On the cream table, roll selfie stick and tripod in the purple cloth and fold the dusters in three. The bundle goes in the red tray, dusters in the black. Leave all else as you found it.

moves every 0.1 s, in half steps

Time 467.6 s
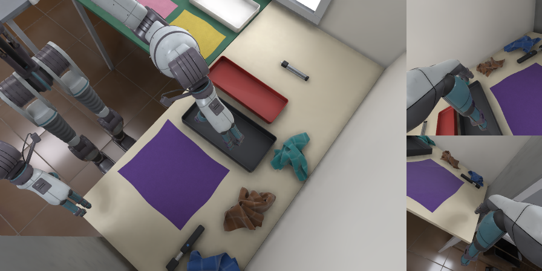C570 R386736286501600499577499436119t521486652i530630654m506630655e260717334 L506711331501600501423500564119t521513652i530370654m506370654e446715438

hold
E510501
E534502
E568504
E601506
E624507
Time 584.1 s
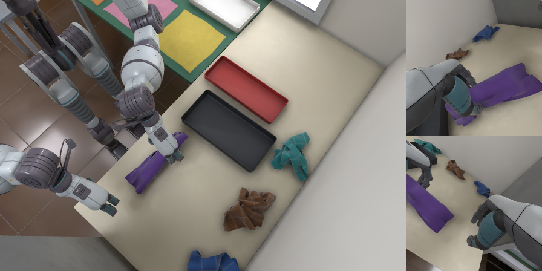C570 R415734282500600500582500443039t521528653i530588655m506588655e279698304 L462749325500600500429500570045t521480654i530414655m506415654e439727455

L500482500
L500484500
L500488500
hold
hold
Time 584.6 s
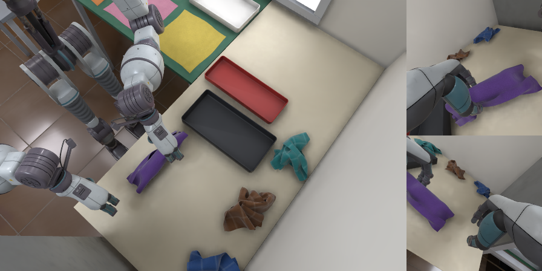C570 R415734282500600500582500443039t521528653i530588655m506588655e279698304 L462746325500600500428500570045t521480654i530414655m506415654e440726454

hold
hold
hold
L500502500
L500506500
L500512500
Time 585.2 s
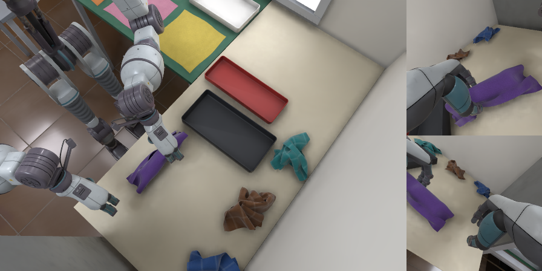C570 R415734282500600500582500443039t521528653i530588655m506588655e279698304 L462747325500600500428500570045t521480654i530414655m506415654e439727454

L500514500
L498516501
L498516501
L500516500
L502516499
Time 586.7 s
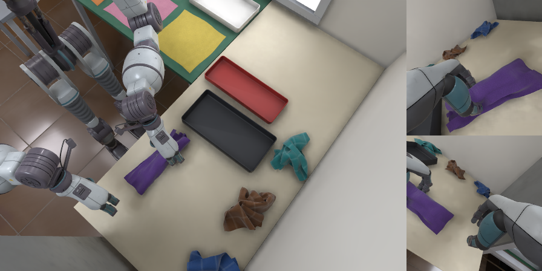C570 R415734282500600500582500443039t521528653i530588655m506588655e279698305 L462757325500600500428500570045t521480654i530414655m506414655e438727456

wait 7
L498500501
hold
hold
L498500501
hold
Lt502477496i500514497m500507498
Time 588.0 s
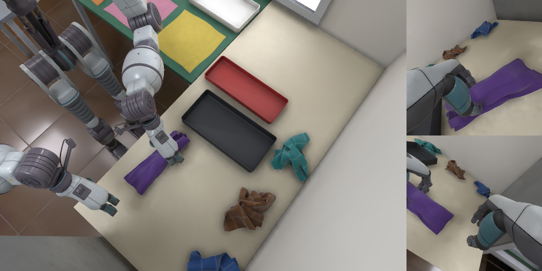C570 R415734282500600500582500443039t521528653i530588655m506588655e279698305 L462757325500600500428500570045t521480654i530414655m506414655e438727457

L499500503t501482498i500508498m500503499
Lt500491499i500499499m500497499
Lt500496500i500495500m500494500
Li500496500
Lt500497500i500497500m500497500
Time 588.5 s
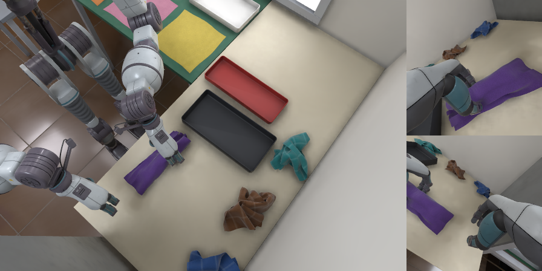C570 R415734282500600500582500443039t521528653i530588655m506588655e279698305 L462757325500600500428500570048t521477654i530409655m506409655e438727457

Lt500498500i500497500m500498500
Lt500503500i500495500m500495500
L498500501t501505499i500495500m500495500
Lt501505499
Lt500503500
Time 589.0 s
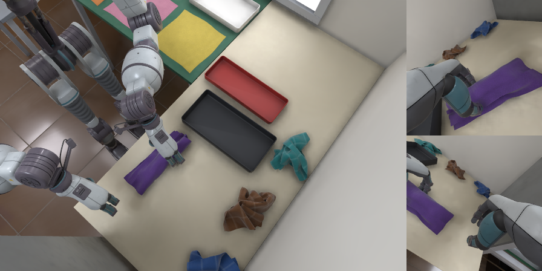C570 R415734282500600500582500443039t521528653i530588655m506588655e279698305 L461757326500600500428500570058t522481653i530403655m506403655e437727457

hold
Lt500502500i500498500m500498500
Lt500505500i500495500m500495500
Lt500505500i500495500m500495500
Li500496500m500496500
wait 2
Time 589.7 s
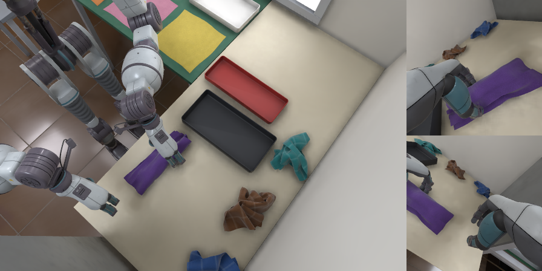C570 R415734282500600500582500443039t521528653i530588655m506588655e279698305 L461757326500600500428500570069t521487653i530397655m506397655e437727457

L500496500t500502500i500499500m500499500
L500486500
L499474498t500502500i500498500m500498500
L497468499
L497472499
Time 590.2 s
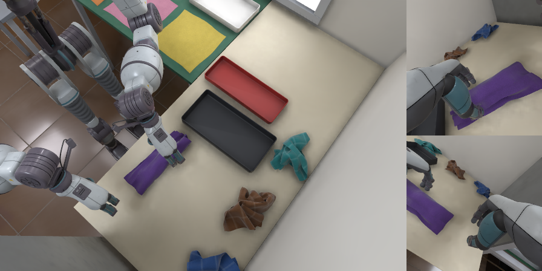C570 R415734282500600500582500443039t521528653i530588655m506588655e279698305 L461752325500600500428500570073t521489653i530395655m506395655e438727456

L499484498
hold
hold
hold
L497500497
L493500492t500501500
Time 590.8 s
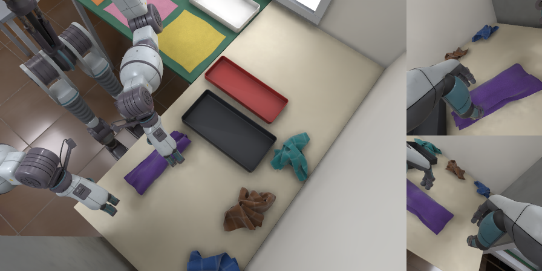C570 R415734282500600500582500443039t521528653i530588655m506588655e279698305 L461750325500600500428500570074t521489653i530395655m506395655e438727455

L489500487500498500500
L486500484500496500500i500499500m500499500
L483500483500494500500
L483500483500494500500
L486504484500496500500
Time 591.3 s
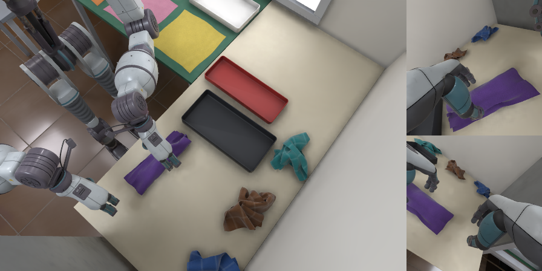C570 R415734282500600500582500443039t521528653i530588655m506588655e279698305 L457750321500600500426500567075t521490653i530394655m505394655e435728450

L490510489
L494516494500498500500
L497520499
L500522500e502500506
L503520501
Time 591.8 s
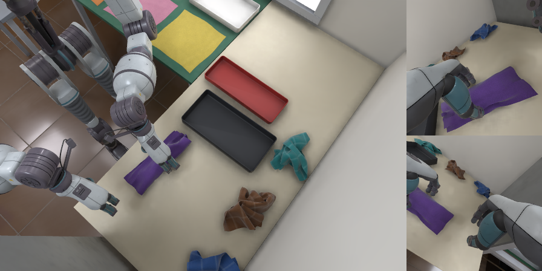C570 R415734282500600500582500443039t521528653i530588655m506588655e279698304 L456755320500600500425500566075t521490653i530394655m505394655e433729449

L502516499
L500512500
hold
hold
L500500500
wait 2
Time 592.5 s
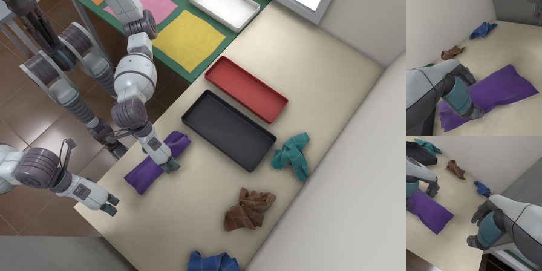C570 R415734282500600500582500443039t521528653i530588655m506588655e279698304 L456757320500600500425500566075t521490653i530394655m505394655e433729450

Lt500497500i500503500m500504500
Lt500495500i500504500m500505500
Li500504500m500505500
Lt500496500i500505500m500505500
Lt500496500i500505500m500505500
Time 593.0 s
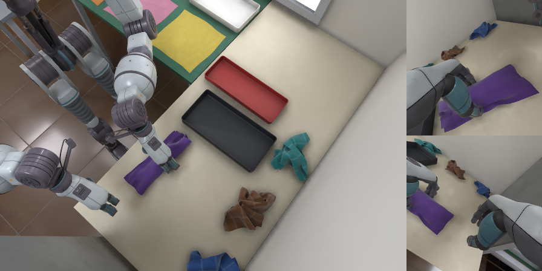C570 R415734282500600500582500443039t521528653i530588655m506588655e279698304 L456757320500600500425500566064t521484653i530400655m506401655e433729450

Lt500496500i500505500m500505500
Lt500496500i500505500m500505500
Lt500496500i500505500m500505500
Lt500496500i500506500m500505500
Lt500496500i500506500m500505500
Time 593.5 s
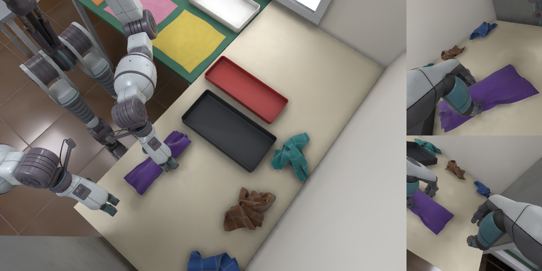C570 R415734282500600500582500443039t521528653i530588655m506588655e279698304 L456757320500600500425500566050t522479653i530408655m506408655e433729450

Lt500496500i500506500m500505500
Lt500496500i500506500m500506500
Lt500495500i500507500m500506500
Lt500499499i500507499m500506499
Li500508499m500503499
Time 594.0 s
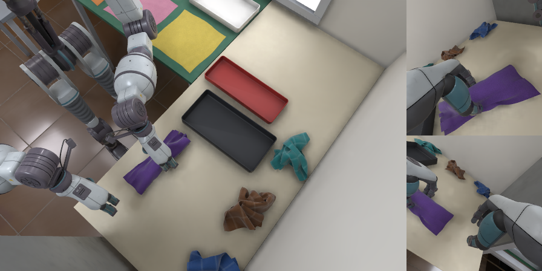C570 R415734282500600500582500443039t521528653i530588655m506588655e279698304 L456757320500600500425500566047t522480654i530413655m505412655e433729450

Lt500486498i500509498m500505498
Lt502474496i499515496m501508497
Lt503464492i499521493m501510496
hold
Lm500510497
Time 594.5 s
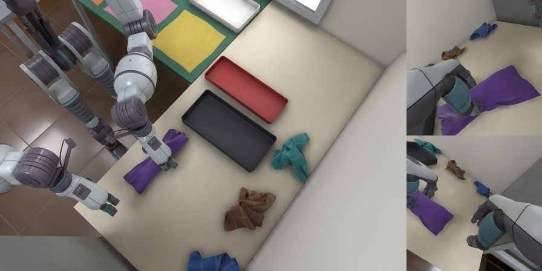C570 R415734282500600500582500443039t521528653i530588655m506588655e279698304 L456756319500600500425500566043t521480653i529416654m506416653e433728450

Li500520494
hold
hold
Lt503465492
Lm500509498
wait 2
Li500521494
hold
L500506500m501510497
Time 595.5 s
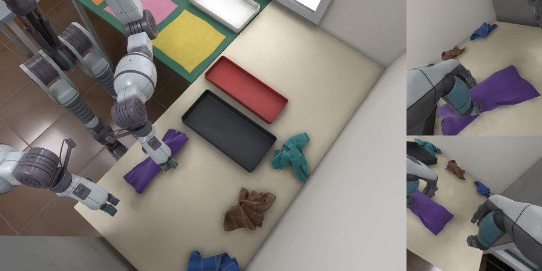C570 R415734282500600500582500443039t521528653i530588655m506588655e279698305 L456756319500600500425500566043t521480653i531416654m506416654e433729450

L500504500
L498500501
L498498501
L499500503t503465492
L500500500
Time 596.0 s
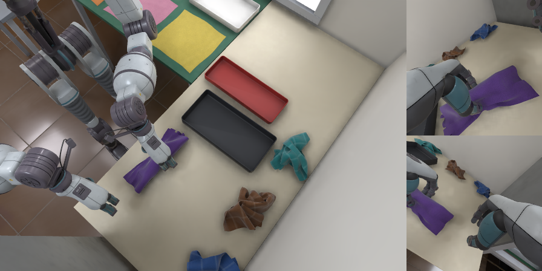C570 R415734282500600500582500443039t521528653i530588655m506588655e279698305 L456754320500600500425500566041t521478653i531417654m506416654e433729449

L502498499
L500496500m500510497
L499504504t503472493i499518495
L501504502t502481495i499514496
L503496501t502485497i499511497m500505499
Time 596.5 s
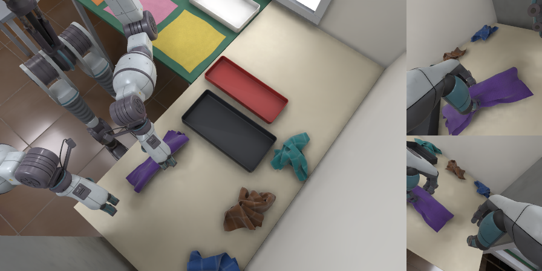C570 R415734282500600500582500443039t521528653i530588655m506588655e279698305 L456752320500600500425500566027t521467652i530421654m506419653e433728448

L500490500t502491499i499508499m500504500
L500486500t501495499i499505499m500502500
L500482500t501498500i500504500
L501482502t500499500i500502500m500502500
L500482500i500502500
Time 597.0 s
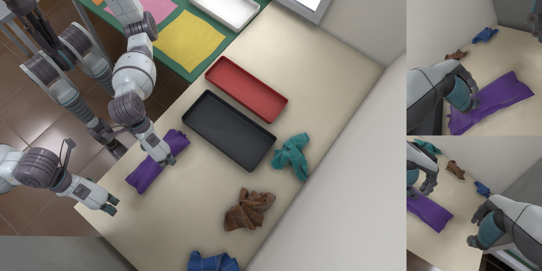C570 R415733282500600500582500443039t521528653i530588655m506588655e279698304 L456748320500600500425500566017t522463652i530427654m506423653e434728447

L500488500t500504501i500497501m500498501
L498492501t500501501i500500501m500500501
Lt500498501i500502501m500503501
Li500504500
L500500500t500496500i500505500m500505500
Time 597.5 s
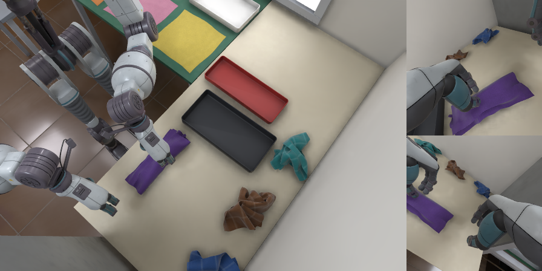C570 R415733282500600500582500443039t521528653i530588655m506588655e279698304 L456746320500600500425500566014t522462653i530429655m506426654e434728447

R500500500 Lt500496500i500505500m500505500
Lt500496500i500505500m500505500
Lt499496500i500505500m500505500
Lt499496500m500505500
Lt500496500m500505500
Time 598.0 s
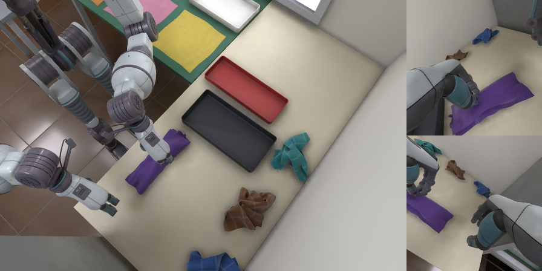C570 R415733282500600500582500443039t521528653i530588655m506588655e279698304 L456746320500600500425500566001t521456653i530435655m506434655e434728447

Lt500498501i500495500m500497500
L503500501t500499500
L503500503t500501500i500494500m500494500
L506500504t500504500i500494500m500495500
L504500505t500502500i500497500m500498500
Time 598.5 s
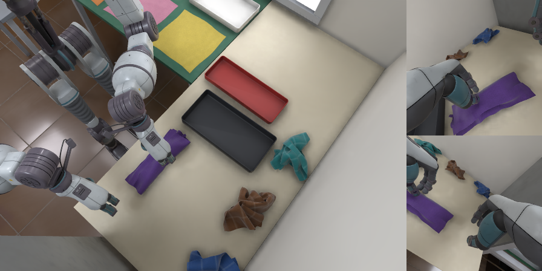C570 R415733282500600500582500443039t521528653i530588655m506588655e279698304 L457746320500600500425500566008t521456653i530428655m506428654e434728447

L504502505t500504500i500495500m500496500
L504502505t500502500i500498500m500498500
L506502504t500505500i500495500m500495500
L506500504t500502500i500499500m500498500
L504502505t500505500i500496500m500495500
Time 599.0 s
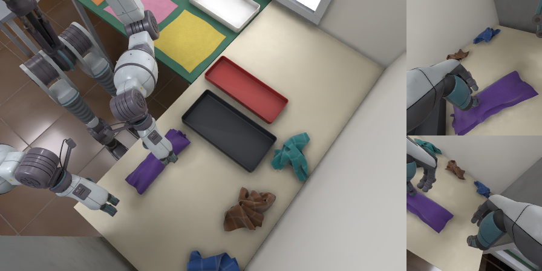C570 R415733282500600500582500443039t521528653i530588655m506588655e279698304 L458746321500600500425500566017t521461653i530423655m506423655e435728448

L504502505t500502500i500498500m500498500
L504502505t500505500i500495500m500495500
L506502504t500502500i500498500m500499500
L506502504t500505500i500496500m500496500
L506502506t501502500i500498500m500498500
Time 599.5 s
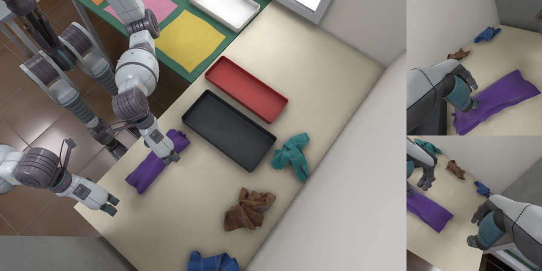C570 R415733282500600500582500443039t521528653i530588655m506588655e279698304 L459747322500600500425500566028t521466653i530418655m506418655e435728450

L505500507t501505500i500495500m500495500
L504502505t500501500i500498500m500498500
L506502504t500504500i500496500m500496500
L506502504t500502500i500498500m500498500
L506502504t500505500i500495500m500495500
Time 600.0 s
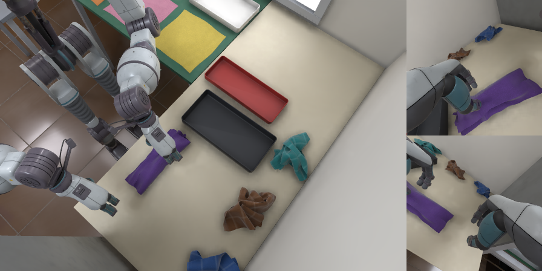C570 R415733282500600500582500443039t521528653i530588655m506588655e279698304 L461747324500600500425500566036t521470653i530414655m506413655e436728451

L504504505t500502500i500498500m500499500
L503508503t500505500i500496500m500496500
L501514502t500507500i500494500m500494500
L500518500t500510500i500491500m500490500
L500522500t500511500i500490500m500489500
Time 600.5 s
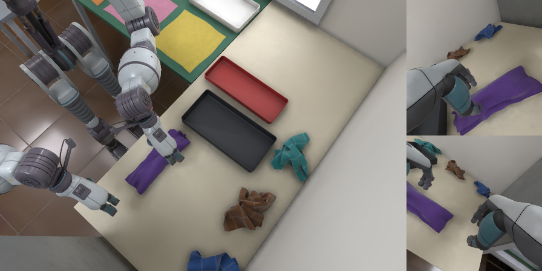C570 R415733282500600500582500443039t521528653i530588655m506588655e279698304 L461749325500600500425500566053t521479653i530405655m506405655e435728453

L500524500t500511500i500489500m500489500
L500524500t500508500i500492500m500492500
L500524500
L500522500
L498518501
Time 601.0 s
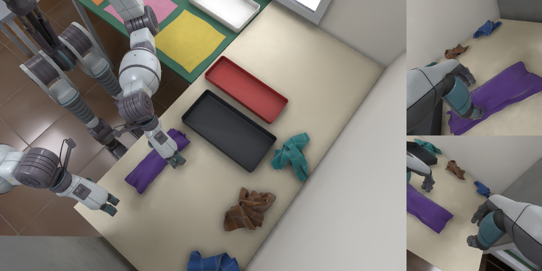C570 R415733282500600500582500443039t521528653i530588655m506588655e279698304 L461756324500600500425500566075t521490653i530394655m506394655e434728454

L500512500
hold
hold
L500500500t501500500
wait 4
L500502500
hold
hold
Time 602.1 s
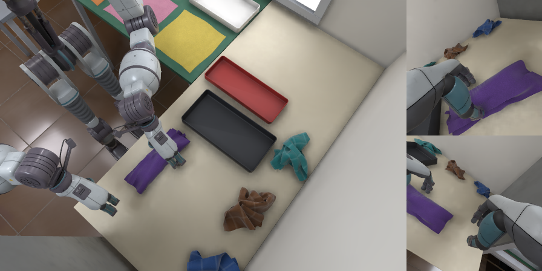C570 R415733282500600500582500443039t521528653i530588655m506588655e279698304 L461757324500600500425500566076t522491653i530394655m506394655e434728455

hold
Lt500496500i500503500m500504500
L498500501t500495500i500504500m500505500
Lt500495500i500504500m500505500
Lt500493500i500504500m500502500
Lt500499500i500501500m500501500
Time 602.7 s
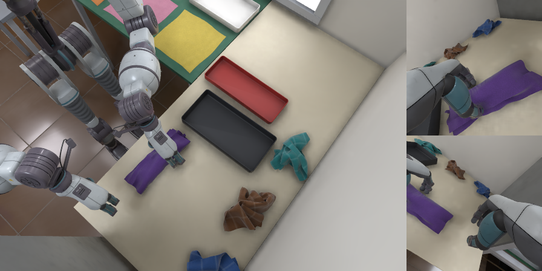C570 R415733282500600500582500443039t521528653i530588655m506588655e279698304 L461757325500600500425500566065t522485653i530400655m506399655e434728455

Lt500498500i500502500m500502500
Lt500491499i500507499m500505499
Lt500497500i500503500m500503500
Lt500499500m500501500
Lt500492500i500506500m500504500
